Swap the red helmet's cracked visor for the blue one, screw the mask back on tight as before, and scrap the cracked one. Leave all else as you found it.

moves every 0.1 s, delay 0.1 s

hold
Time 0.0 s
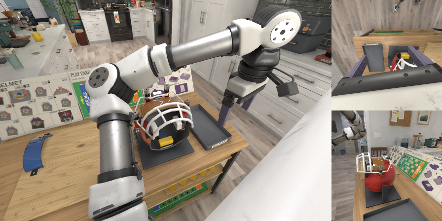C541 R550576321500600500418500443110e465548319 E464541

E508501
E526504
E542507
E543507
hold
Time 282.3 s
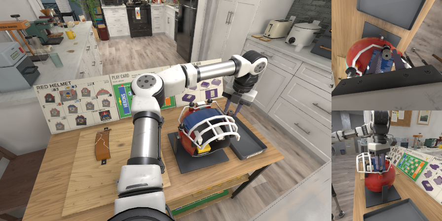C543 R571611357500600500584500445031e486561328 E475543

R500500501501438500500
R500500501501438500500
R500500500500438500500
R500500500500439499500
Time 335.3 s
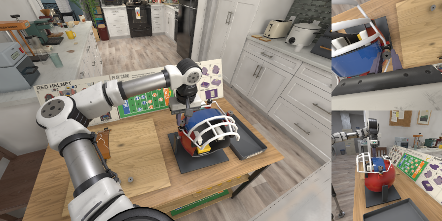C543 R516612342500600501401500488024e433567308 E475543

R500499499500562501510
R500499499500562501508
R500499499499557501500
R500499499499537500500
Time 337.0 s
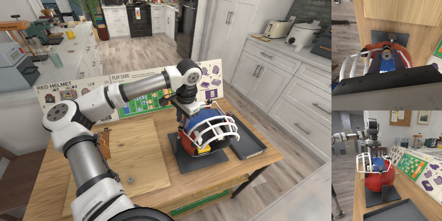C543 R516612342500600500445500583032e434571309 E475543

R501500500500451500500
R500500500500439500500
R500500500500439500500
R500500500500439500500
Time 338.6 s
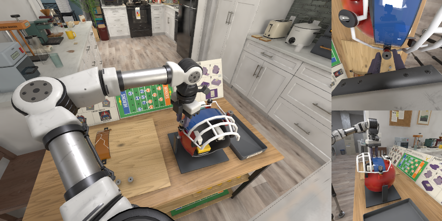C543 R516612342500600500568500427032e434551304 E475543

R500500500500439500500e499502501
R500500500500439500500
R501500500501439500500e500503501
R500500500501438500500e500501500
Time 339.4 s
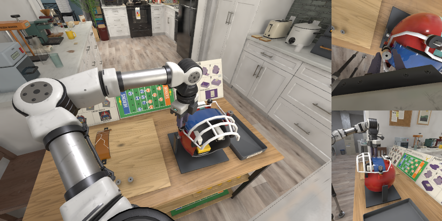C543 R516612342500600500559500581032e434552304 E475543

R501499500500442499500
R500499500500463499500
R500500500500485500500
hold
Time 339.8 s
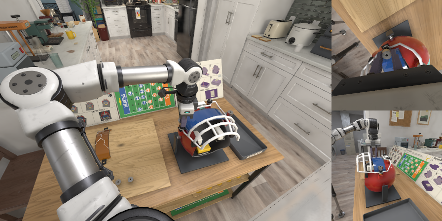C543 R516612342501600500497500600024e435545302 E475543

hold
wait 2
R500500500500525500500e496513504
R499501500500549500500
R499501500500561500500
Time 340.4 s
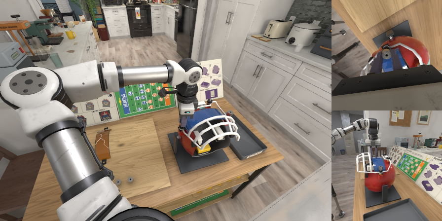C543 R516612342500600500508500600024e435546302 E475543

R500501500500561501500
R500501500500561501500
R500501501500562500500e498522507
R500501501500562500500
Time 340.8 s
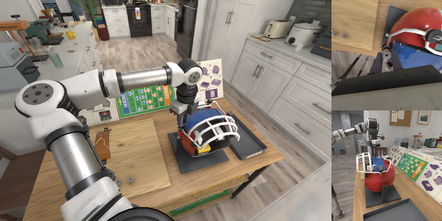C543 R516612342500600500581500558024e434554305 E475543

R500501501500561501500
R500501501500561501500
R500501501500562500500e499518504
R500501501500562500500
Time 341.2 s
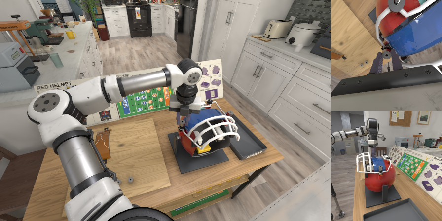C543 R516612342500600500597500474024e433562307 E475543

R500501501500561500500
R501501500500561500500e502503502
R501501500500562501500e500498500
R501501500500562501500
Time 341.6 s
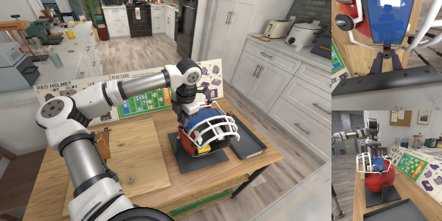C543 R516612342500600500541500409024e433567308 E475543

R501501500500561500500e500500500
R501501500500561500500e500496499
R501501500500562500500
R501501500499562500500e500508502
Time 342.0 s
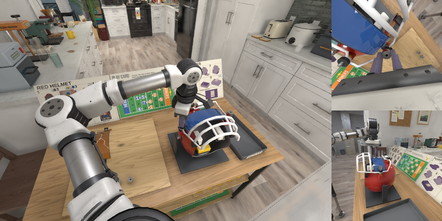C543 R516612342500600500456500410024e433566308 E475543

R501501499499562500500e499497499
R501501499500562500500
R500501499500561501500
R500501499500561501500e500499500
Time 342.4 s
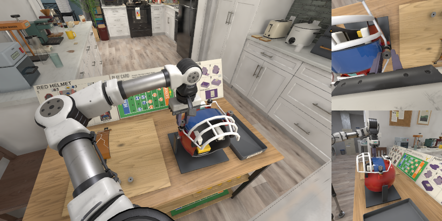C543 R516612342501600500403501477024e433567308 E475543

R500501499499562501510e500494499
R500501499500562501508
R500501499500558501500
R500501499500537501500
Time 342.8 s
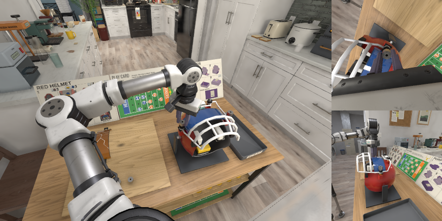C543 R516612342500600500420500560024e433567308 E475543

hold
R500500500500502500500
hold
hold
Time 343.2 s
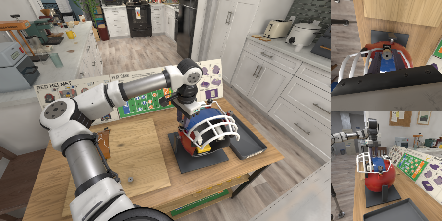C543 R516612342500600500444500583032e434569309 E475543

hold
R500500500500476500500
R500500500500451500500
R499500500500439500500
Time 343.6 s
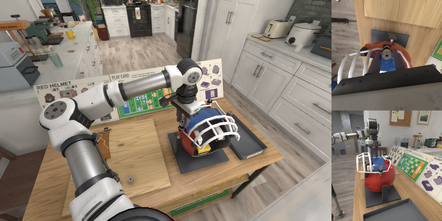C543 R516612342500600500435500576032e434569309 E475543

R500500500500439500500
R500500500500439500500
R500500500500438499500
R500500501500438499500
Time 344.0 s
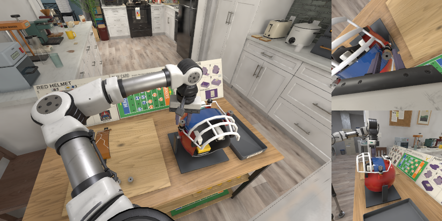C543 R516612342500600500400500499032e433562307 E475543

R500500500500439500500
R500499500500439500500
R500499500500438500500
R500500500500438500500e501486496
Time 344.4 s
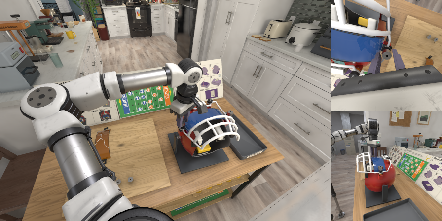C543 R516612342500600500446500416032e434553305 E475543

R500500500501439500500e500496499
R500500500501439500500
R500500500500439499500e499501499
R500500500500438499500e499500499
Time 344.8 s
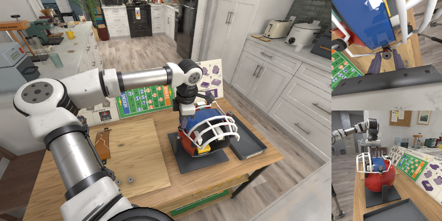C543 R516612342500600500520500402032e434551304 E475543

R500500500500438499500e499503500
R500500500500439500500e500500500
R500500500500439500500e501499500
R500500500500438500500e500501501
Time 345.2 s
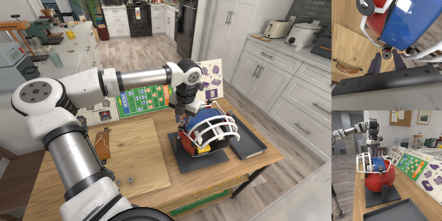C543 R516612342500600500589500453032e434552304 E475543

R500500500500438500500e501498500
R501500500500439500500e500502501
R500500500500439500500e501499500
R500500500500439500500e499503501
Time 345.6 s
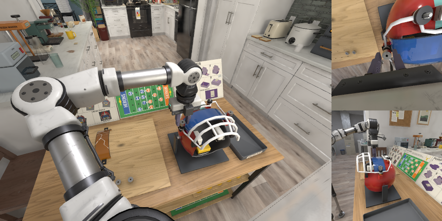C543 R516612342500600500587500548032e434552304 E475543

R500500500500438500468e500500500
R501500500500438500500
R500500500500442500500
R499499500501463500500e502489496
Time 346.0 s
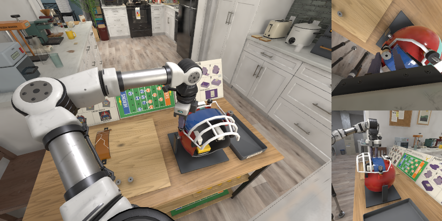C543 R516612342500600500529500596032e435550304 E475543

R500500500500486500500
R500500500500498500500
hold
hold
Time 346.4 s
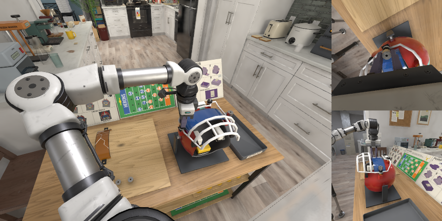C543 R516612342500600500496500600024e435548303 E475543

hold
R500500500500525500500
R500500500500550500500
R500500500500562500500
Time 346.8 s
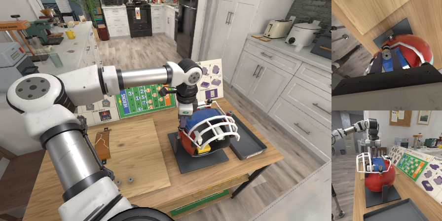C543 R516612342500600500519500598024e435549303 E475543

R500500500500562500500
R500500500500562501500e498521507
R500500500500563501500
R500500500500563500500
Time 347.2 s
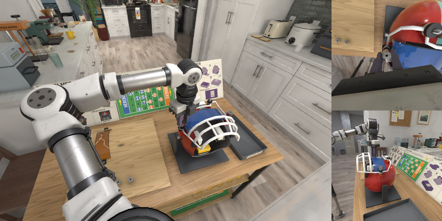C543 R516612342500600500588500547024e433557305 E475543

R500500500499563500500
R500501500499562501500
R500501500500562500500e501519505
R500501500500563500500
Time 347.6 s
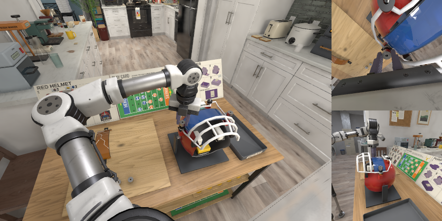C543 R516612342500600500587500451024e433566308 E475543

R500501500500563500500e500501500
R500501500500563500500
R500501500500561500500
R500501500500552500500
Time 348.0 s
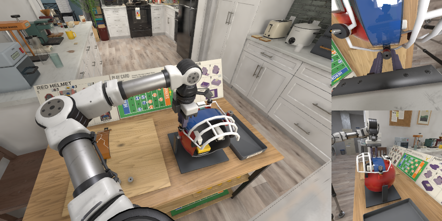C543 R516612342500600500526500404024e433567308 E475543

R500501500500543500500e502495500
R500501500500538500500e500487497
R500501500500536500500
R500501500500536501500
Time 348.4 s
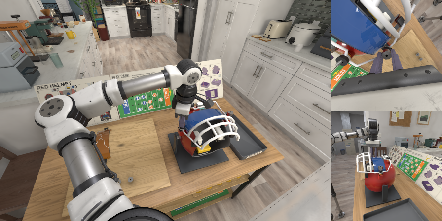C543 R516612342500600500465500406024e433566308 E475543

R500501500500536501500
R500501500500536500500
R500500500500536500500e501493499
R500500500500536500500
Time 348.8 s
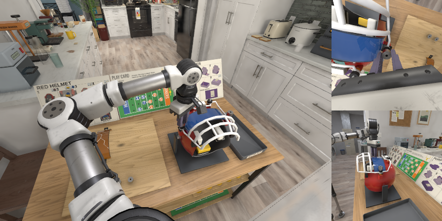C543 R516612342500600500424500435024e433568309 E475543

R500500500500536500500
R500500500500537500500
R500500500500537500500
R500500500500536501500e500503501
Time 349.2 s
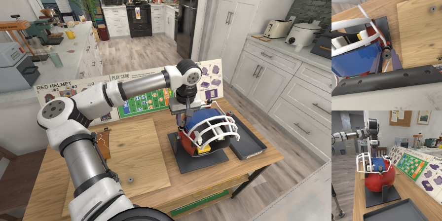C543 R516612342501600500402501482024e433568308 E475543

R500500500500535501500e500489498
R500500500500527501500e500485497
R500500500500519501500
R500500500500499500500
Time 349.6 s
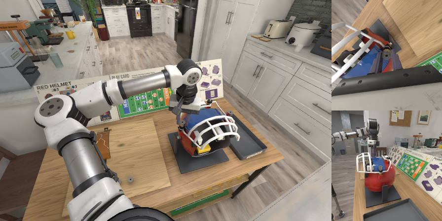C543 R516612342500600500403500524024e433566308 E475543

hold
hold
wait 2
R500500500500505500500
R500500500500510500500
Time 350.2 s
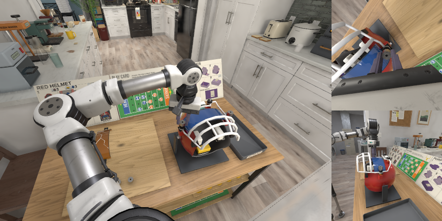C543 R516612342500600500402500521023e433565308 E475543

R500500500500514500500
R500500500500514500500
R500500500500509500500
hold
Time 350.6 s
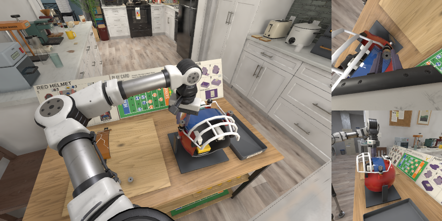C543 R516612342501600500406500535024e433566308 E475543

hold
R500500500500509500500
R500500500500516501500
R500500500500513501500
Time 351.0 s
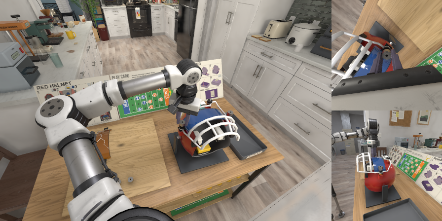C543 R516612342501600500409500540024e433567308 E475543

hold
hold
R500500500500509500500
R500500500500515500500
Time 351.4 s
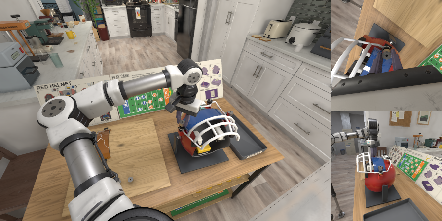C543 R516612342500600500414500551024e434567309 E475543

R500500500500512500500
hold
hold
R500500500500500500510
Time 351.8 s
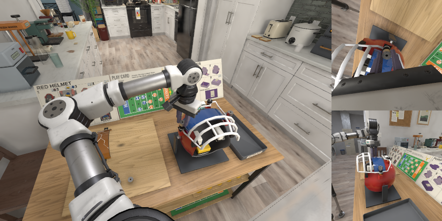C543 R516612342500600500422500562024e434568309 E475543

hold
hold
hold
hold
hold
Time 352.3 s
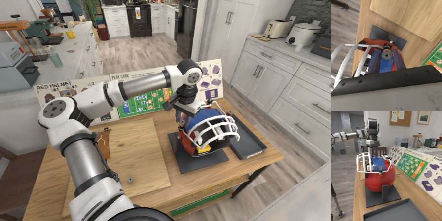C543 R516612342500600500422500562034e434568309 E475543

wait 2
R500489499
R498478499500497500500e499480495
R490476496500482500500e493469486
R480481491500464500500e485470477
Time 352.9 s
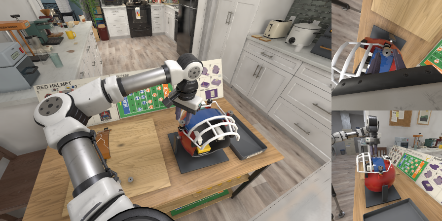C543 R515607342500600500419500559034e434565308 E475543

R474491488500451500500e479478472
R471499487500445500500
R470504487500443500500e476493470
R469504486500443500500e477495469
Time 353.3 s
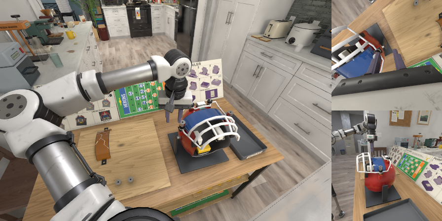C543 R505604337500600500400500492034e426554297 E475543

R469507485500443499500e479492466
R468509485500443500507e481487462
R468513484500443500500
R467517484500443500500e481504465
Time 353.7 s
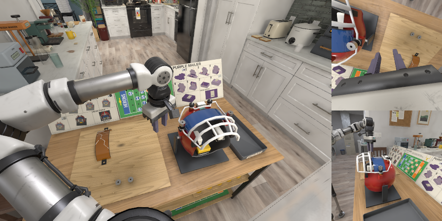C543 R492607331500600500438500422034e417551283 E475543

R466520483500443500500e480510465
R465524482500443500500
R464527481500443500500
R464530480500443500500
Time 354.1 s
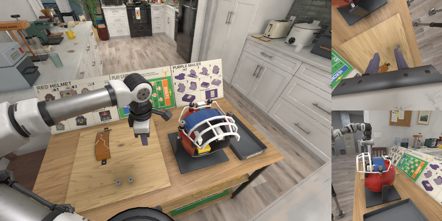C543 R478616323500600500515500401041e410552267 E475543

R463532479500443500500
R462534479500442500500
R462534479500442500500
R462535479500443500500
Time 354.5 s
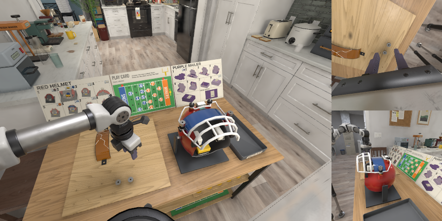C543 R462630315500600500583499444041e406552250 E475543

R463539479500444501500
R465544481500448501500
R474550486500461501500
R484552491501477501500
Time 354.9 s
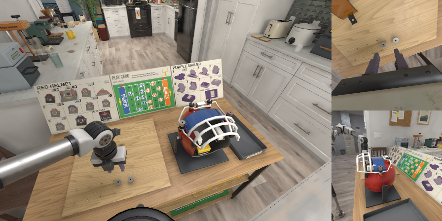C543 R448647307500600499598500517041e404554236 E475543

R494543496500490501500
R499529499
R500514500
R500505500
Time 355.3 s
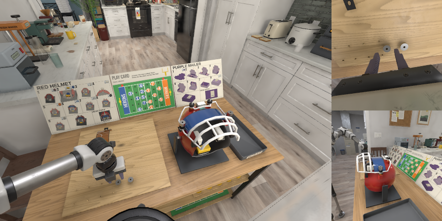C543 R445663305500600499595500531041e402564237 E475543

hold
hold
R500506500501500500500
R500512500
R500517500
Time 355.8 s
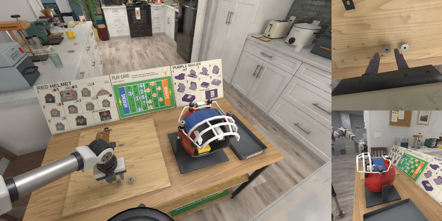C543 R445664305500600500595500531041e402565237 E475543

R500518500
R501517500
R500513500
R500508500
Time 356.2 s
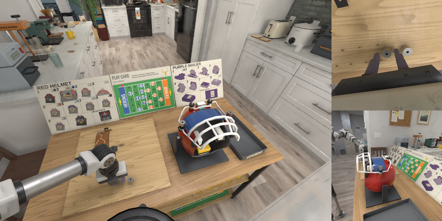C543 R445671305500600500595500531041e401570239 E475543

hold
hold
R500500499500500500460
hold
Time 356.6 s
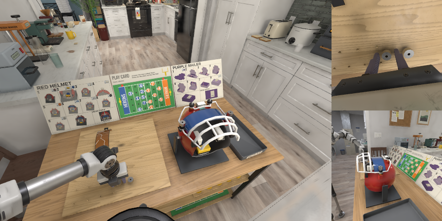C543 R445673305500600500595500531041e401572240 E475543

hold
hold
hold
hold
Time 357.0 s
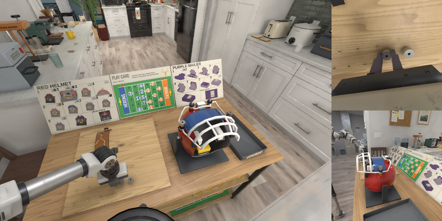C543 R445673305500600500595500531024e401572239 E475543

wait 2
R500488501500498500500
R500475501500496500500
R501459501500493500500
R504448502500491500500
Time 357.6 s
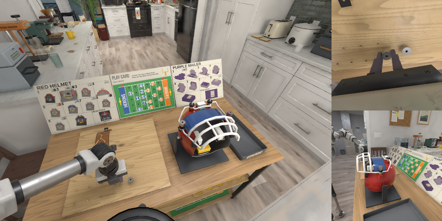C543 R445666305500600500594500535024e401568238 E475543

R511441508500488499500
R520441514500485499500
R529446520500483500500e505482521
R535451524500482500500e502496531
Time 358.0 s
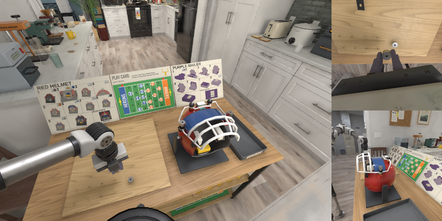C543 R451643309500600501586500552024e404555237 E475543

R538453527500481499500e504494538
R540454528500481499500e505497544
R541454528500481499500e509494547
R540455527500481499500e511498548
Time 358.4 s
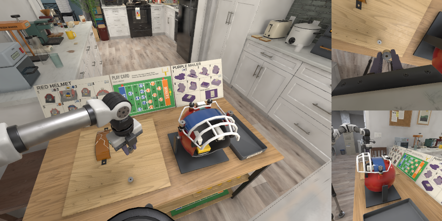C543 R466623320500600500569500572024e406552251 E475543

R540455527500481500500e515497550
R541457527500481500500e518497551
R543459528500481500500e525487549
R546463530500482499500e529490551
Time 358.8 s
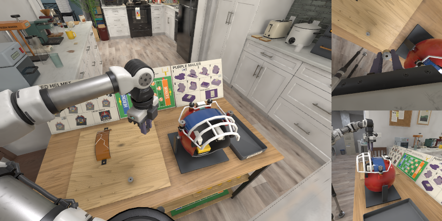C543 R483605331500600500547500588024e412550271 E475543

R549468530500483499500e535490550
R551474531500484500500e539489548
R553481531500485500500e543496549
R555486532501486500500e546498546
